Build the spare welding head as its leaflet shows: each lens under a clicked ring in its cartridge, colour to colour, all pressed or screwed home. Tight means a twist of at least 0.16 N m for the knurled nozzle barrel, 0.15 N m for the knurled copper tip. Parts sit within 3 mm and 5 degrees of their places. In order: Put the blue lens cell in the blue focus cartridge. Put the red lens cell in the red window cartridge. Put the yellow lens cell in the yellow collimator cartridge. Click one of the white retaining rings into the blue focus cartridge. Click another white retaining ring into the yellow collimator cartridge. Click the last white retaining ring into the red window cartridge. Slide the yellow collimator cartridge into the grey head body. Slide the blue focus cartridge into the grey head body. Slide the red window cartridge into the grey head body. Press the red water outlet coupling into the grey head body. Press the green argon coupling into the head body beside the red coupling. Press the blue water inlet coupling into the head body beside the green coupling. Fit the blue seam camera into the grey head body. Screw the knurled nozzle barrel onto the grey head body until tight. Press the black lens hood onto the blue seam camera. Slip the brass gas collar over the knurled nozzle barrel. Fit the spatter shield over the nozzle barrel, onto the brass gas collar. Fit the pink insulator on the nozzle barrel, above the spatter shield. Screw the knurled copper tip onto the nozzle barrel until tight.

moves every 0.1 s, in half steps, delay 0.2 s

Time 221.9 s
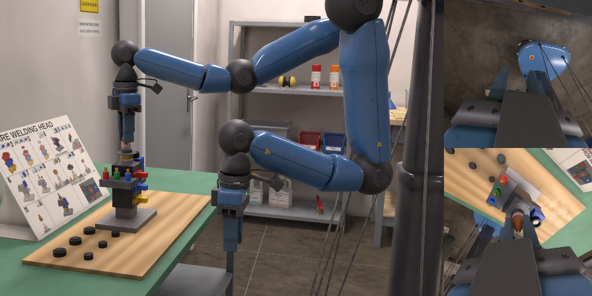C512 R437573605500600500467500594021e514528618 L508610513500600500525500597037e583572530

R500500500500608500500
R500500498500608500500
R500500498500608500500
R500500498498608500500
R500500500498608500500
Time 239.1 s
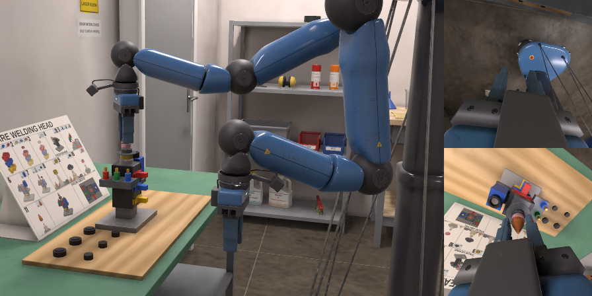C512 R437574605500600500539500408029e514528618 L508610513500600500525500597037e583572530

R500498500500456500500
R500498500500418500500
R500500500500400500500
R500500500500396500500
R500500500500396500500
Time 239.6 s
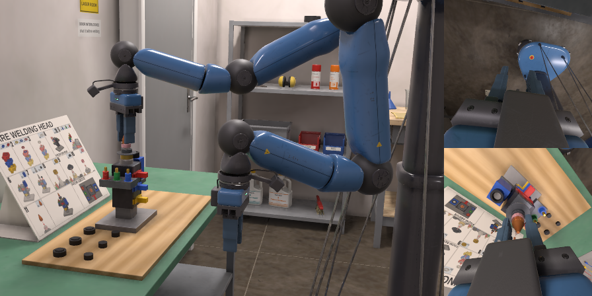C512 R437573605500600500573500432029e514528618 L508610513500600500525500597037e583572530

R502500500500398500500
R502500500500398500500
R500500500500398500500
R500498500500398500500
R500498500500398498500
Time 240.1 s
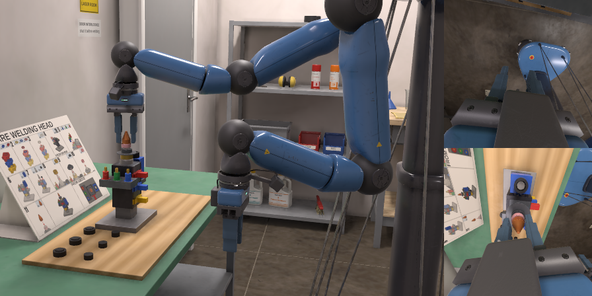C512 R437574605499600500597500524029e515529618 L508610513500600500525500597037e583572530

R500500500500398498500
R500500500500396500500
R502500500500396500500
R502500500500398500500
R500500500500398500500
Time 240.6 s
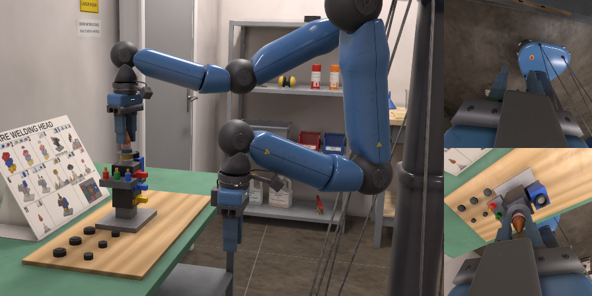C512 R436574605500600500534500594029e514528618 L508610513500600500525500597037e583572530

R500500502500404500500
R500498502500440500500
hold
hold
R500500500500500500471
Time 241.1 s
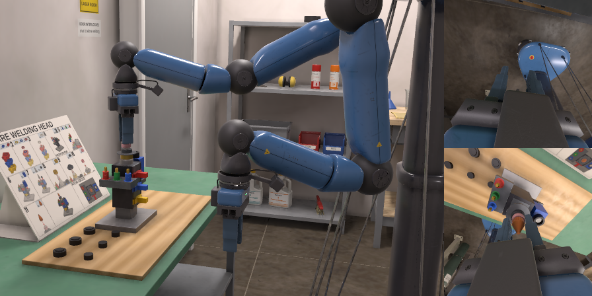C512 R437574605500600500460500592029e514528618 L508610513500600500525500597037e583572530

hold
hold
hold
hold
hold
R502500500500508500500
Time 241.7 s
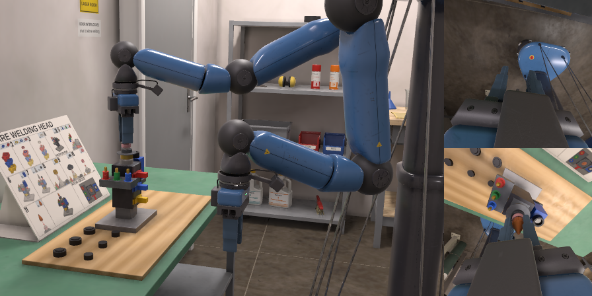C512 R437574605500600500460500592021e514528618 L508610513500600500525500597037e583572530

R502500500500542500500
R500500500500580500500
R500500500500596500500
R502500500500598500500
R502500500500598500500
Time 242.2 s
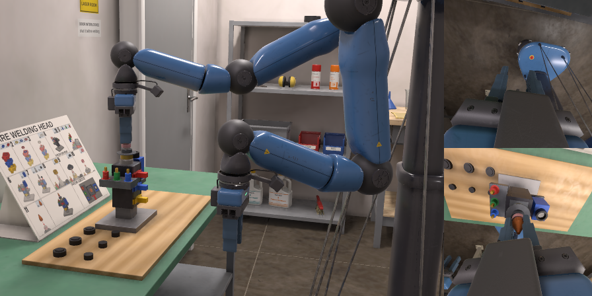C512 R437574605500600500510500600021e514528618 L508610513500600500525500597037e583572530

R500500500500600500500
R501500498500600500500
R501500498500600500500
R500500498500598500500
R500500498500598500500
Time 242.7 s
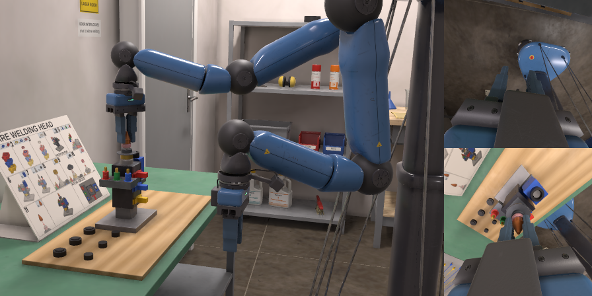C512 R437574605500600500587500550021e514528618 L508610513500600500525500597037e583572530

R500500498500600500500
R500500498500600500500
R500500498500598500500
R500500498500592500500
R500500498500560500500
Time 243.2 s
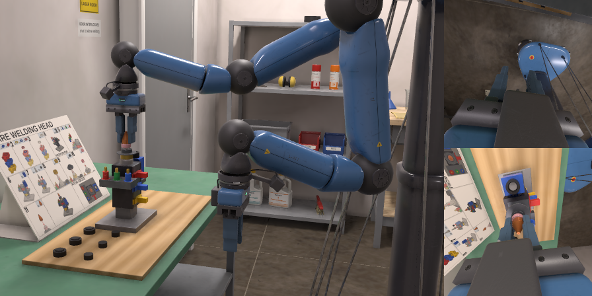C512 R437574605500600500591500460021e514528618 L508610513500600500525500597037e583572530

hold
hold
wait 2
R500500500500502500510
R500500500500502500508
hold
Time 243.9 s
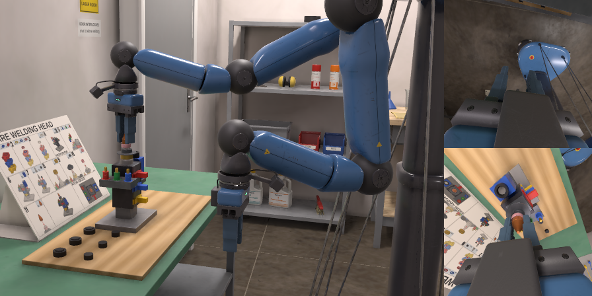C512 R436574605500600500578500438022e514528618 L508610513500600500525500597037e583572530

hold
hold
hold
hold
hold
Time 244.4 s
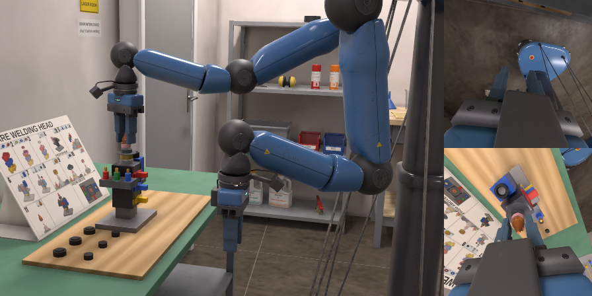C512 R436574605500600500578500437030e514528618 L508610513500600500525500597037e583572530

R502488501
R502474501499500502516
R504458501499496513500
R513452501497490521500
R532462504497482528500
R550476510499474529500
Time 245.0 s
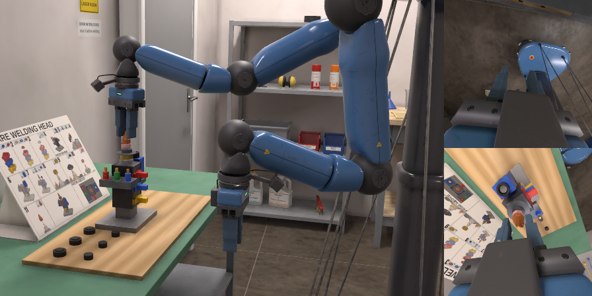C512 R437567605493600499579505439030e518534618 L507610513500600500525500597037e583572530

R563488511503468528500
R575504512506460525500
R584522514509456520500
R586538515513456511500
R586550515514458505500
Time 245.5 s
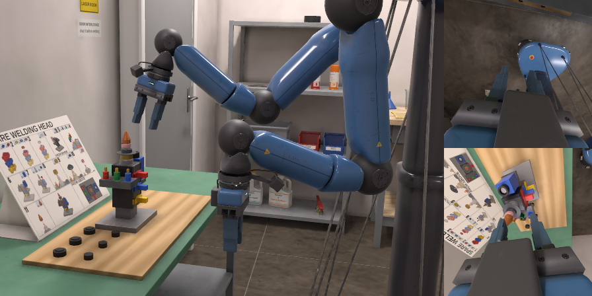C512 R453564608469595495589528465046e539556622 L508610513500600500525500597037e583572530

R584554514515458500500
R578552513514460497500
R565542510511468495500
R545530507509478496500
R523516502
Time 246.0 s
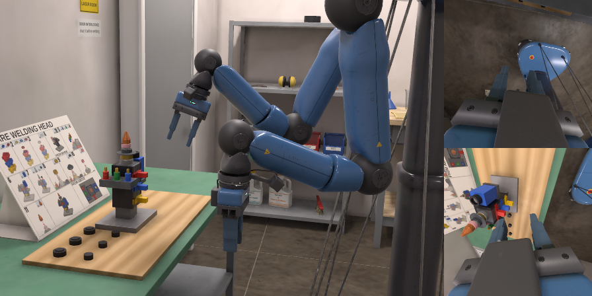C512 R476577611468595494594532505046e560568625 L508610513500600500525500597037e583572530

R506504500
R500500500500500500500
hold
hold
hold
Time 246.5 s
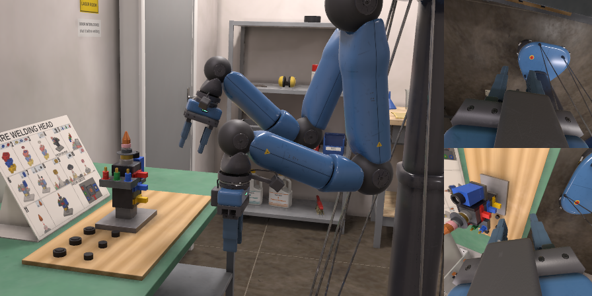C512 R480579612469595495594531512046e563569626 L508610513500600500525500597037e583572530

hold
hold
hold
hold
hold
